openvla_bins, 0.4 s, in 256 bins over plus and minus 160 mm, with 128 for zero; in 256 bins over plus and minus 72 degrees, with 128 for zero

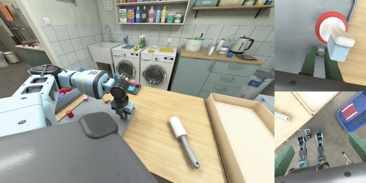R 328 129 46, 0 79 62, 68 45 -58, 110. L -76 152 535, 0 79 61, 94 21 -27, 18. Base. Head 47 38. Camera 473, 0 -79 -62

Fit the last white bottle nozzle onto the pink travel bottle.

128 128 128 128 128 128 255 128 118 120 128 128 128 26 128 128 128 128 128
